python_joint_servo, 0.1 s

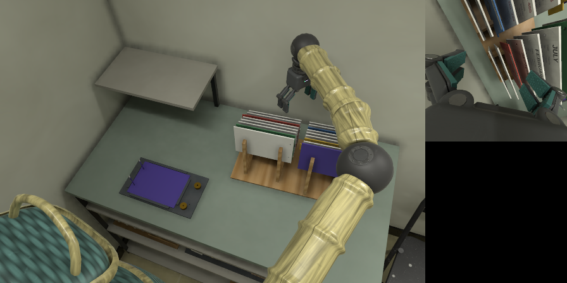R joints 103 21 69 58 -68 -88 159, 953 -149 259, -10 0 -99, -80 59 8, 112. Torso joints 711. Base. Camera 91 -293 1213, 51 31 -80, 39 -92 -11
arm.servo_j([1.797, 0.372, 1.199, 1.009, -1.185, -1.536, 2.779])
arm.gripper.move(0.112)
torso.move(0.711)
base.move(0.000, 0.000, 0.000)

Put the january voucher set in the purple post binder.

arm.servo_j([1.803, 0.374, 1.194, 1.019, -1.187, -1.545, 2.767])
